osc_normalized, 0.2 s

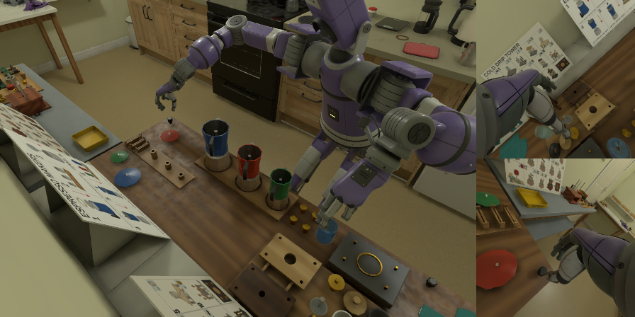R 472 -569 84, 0 -1 -100, 67 -74 1, 34, tips 15 22 125, 24 72 125, 6 71 125, -10 40 66. L 460 340 302, 0 0 -100, -100 0 0, 93, tips 15 7 125, 24 -101 125, 6 -101 125, -10 -40 66. Base. Camera 865 512 832, -42 -58 -70, -81 59 0

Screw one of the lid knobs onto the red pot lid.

[0.007, 0.003, -0.050, 0.000, 0.000, 0.000, 0.29, 0.000, 0.000, 0.000, 0.000, 0.000, 0.000, 0.000, 0.000, 0.000, 0.000, 0.000, 0.000, 0.000, 0.000, 0.000, 0.000, 0.000, 0.000, -0.94, 0.000, 0.000, 0.000, 0.000, 0.000, 0.000, 0.000, 0.000, 0.000, 0.000, 0.000, 0.000, 0.000, 0.000, 0.000]
